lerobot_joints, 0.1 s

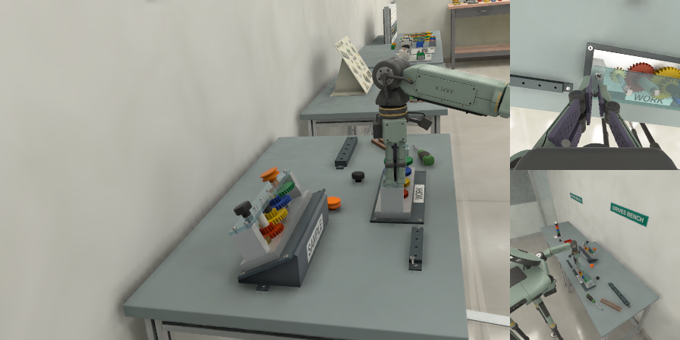R joints -74 104 72 107 71 103 151, 652 141 113, 0 0 -100, -14 -99 0, 8. Torso joints 603. Base. Camera 915 1337 568, 5 -95 -32, -99 -2 -11
{"j1.pos": -74.1, "j2.pos": 104.2, "j3.pos": 72.1, "j4.pos": 106.7, "j5.pos": 70.9, "j6.pos": 102.6, "j7.pos": 150.9, "grip.pos": 7, "t1.pos": 603.4, "forward.pos": 0.0, "left.pos": 0.0, "turn_left.pos": 0.0}

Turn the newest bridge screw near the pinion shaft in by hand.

{"j1.pos": -74.1, "j2.pos": 104.0, "j3.pos": 72.0, "j4.pos": 106.9, "j5.pos": 71.1, "j6.pos": 102.5, "j7.pos": 151.4, "grip.pos": 0, "t1.pos": 603.5, "forward.pos": 0.0, "left.pos": 0.0, "turn_left.pos": 0.0}
